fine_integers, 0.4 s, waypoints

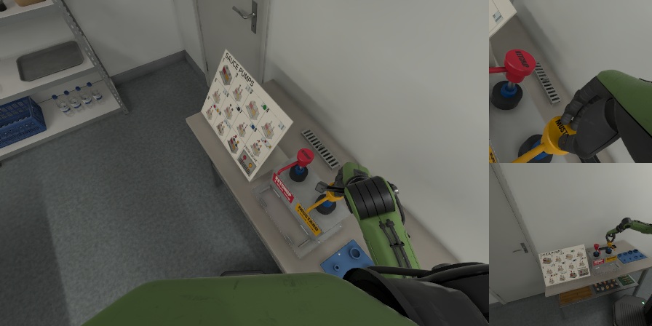R 368 -274 282, 2 -1 -100, 88 -47 2, 14, tips 15 32 124, 23 61 125, 6 61 125, -10 40 66. Base. Camera 114 -1 879, 50 -2 -86, -4 -100 0
36798,-27427,28178,26771,16123,189,1360,1468,3241,12433,2332,6070,12522,628,6133,12495,-983,4036,6585,0,0,0

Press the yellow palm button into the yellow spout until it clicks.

36439,-28089,25876,26906,16124,-14,1439,1469,3222,12454,2436,6209,12533,628,6097,12566,-982,4059,6592,0,0,0
